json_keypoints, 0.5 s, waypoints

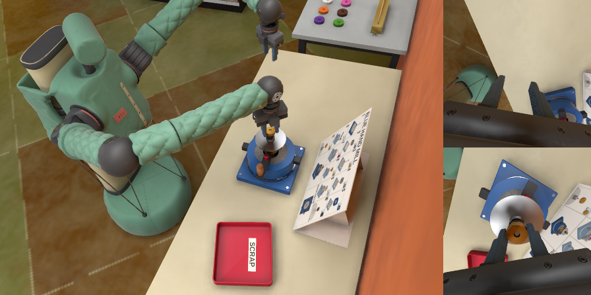R 828 2 228, 0 -1 -100, 74 67 0, 35. L 706 349 270, 0 0 -100, 87 -50 0, 44. Base. Camera 1124 -789 1288, -33 50 -80, 91 40 -12
{"right": {"points": [827.7, 3.1, 348.5, 807.8, -15.9, 228.5, 848.6, 20.9, 228.4]}, "left": {"points": [706.8, 348.2, 390.0, 734.4, 332.5, 269.9, 678.6, 364.5, 270.1]}, "base": [0.0, 0.0, 0.000]}

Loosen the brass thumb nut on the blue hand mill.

{"right": {"points": [827.4, 4.0, 348.7, 833.2, -16.7, 228.8, 820.8, 23.5, 228.6]}, "left": {"points": [706.2, 348.1, 390.2, 733.9, 332.2, 270.1, 678.5, 365.1, 270.2]}, "base": [-0.1, 0.1, 0.000]}
